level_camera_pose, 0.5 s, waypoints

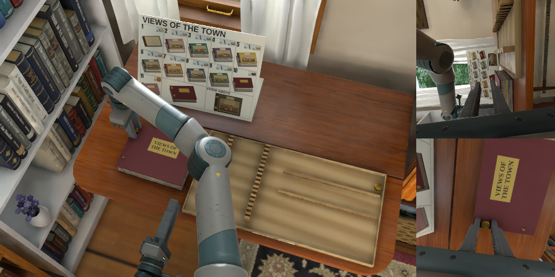R -295 1241 745, 0 100 0, -32 0 -95, 28. L -152 1211 466, 31 -1 95, 6 100 -1, 24. Base. Camera 1305, -4 87 49, 100 4 0
R426810436500600500468500405028 L462803366531499595506600499024 B500500500

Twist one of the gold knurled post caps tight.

R426810436500600500570500428028
